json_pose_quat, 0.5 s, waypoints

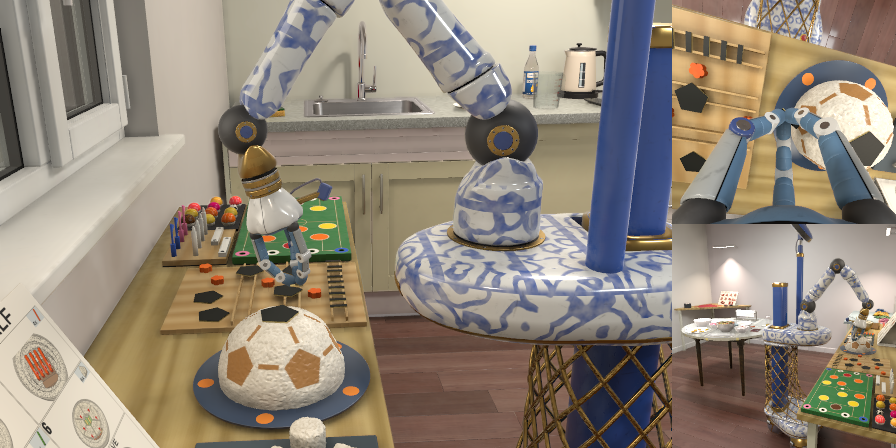R 394 33 120, -28 0 -96, 27 96 -8, 0, tips 0 -6 147, 7 4 148, -8 4 147. Base. Camera 352 1041 536, -2 -95 -31, -100 3 -2
{"arm": {"position": [0.394, 0.033, 0.120], "rotation": [0.139, -0.142, -0.980, 0.022], "gripper": 0.000, "thumb": [0.000, -0.006, 0.147], "index": [0.007, 0.004, 0.148], "middle": [-0.008, 0.004, 0.147]}, "base": [0.000, 0.000, 0.000]}

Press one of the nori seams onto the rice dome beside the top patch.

{"arm": {"position": [0.433, 0.070, 0.139], "rotation": [0.073, 0.196, -0.978, -0.016], "thumb": [0.000, -0.003, 0.146], "index": [0.002, 0.001, 0.145], "middle": [-0.004, 0.002, 0.145]}}
